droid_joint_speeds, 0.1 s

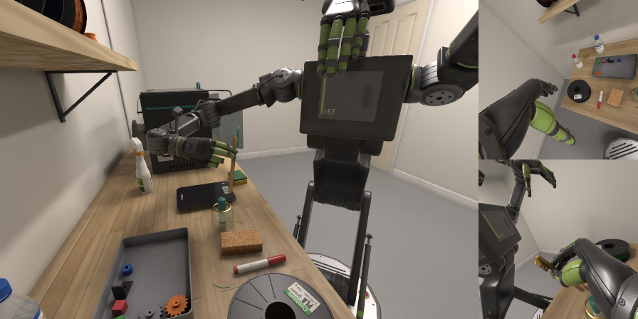R joints 39 66 -46 82 151 -96 -37, 333 -283 228, -71 55 -43, 48 83 28, 3, tips 15 38 124, 24 55 125, 6 55 125, -10 42 56, -22 42 51. L joints 136 15 -89 108 -80 91 -87, 360 -28 451, 0 0 -100, -100 0 0, 96, tips 15 12 123, 21 -106 124, 4 -106 125, -13 -107 122, -28 -104 102. Torso joints 456. Camera 853 39 439, -81 -46 -35, -48 87 -3

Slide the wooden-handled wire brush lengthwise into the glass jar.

[-0.09, 0.09, -0.05, -0.31, 0.28, 0.13, 0.63, 1.00, 0.000, 0.000, 0.000, 0.000, 0.000, 0.000, 0.000, 0.000, 0.000, 0.000, 0.000, 0.000, 0.000, 0.000, 0.000, 0.00, 0.00, 0.00, 0.00, 0.00, 0.00, 0.00, 0.00, 0.000, 0.000, 0.000, 0.000, 0.000, 0.000, 0.000, 0.000, 0.000, 0.000, 0.000, 0.000, 0.000, 0.000, 0.000, 0.000]
